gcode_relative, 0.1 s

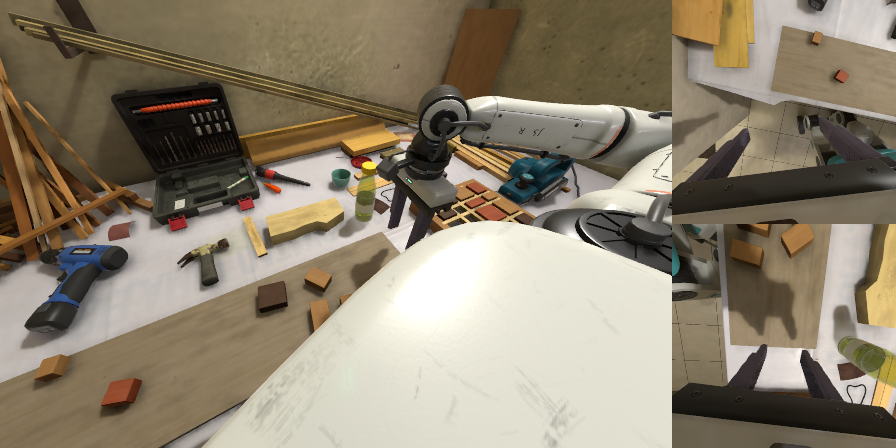R 246 -408 81, 1 -1 -100, 90 -43 1, 62. L 330 330 226, 1 0 -100, 0 -100 0, 128. Base. Camera 125 -59 456, 48 -51 -71, -73 -68 0

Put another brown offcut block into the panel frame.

T1 G91 G1 X9.5 Y22.0 Z-0.1 A-0.1 B-0.1 C-0.4 S61.8
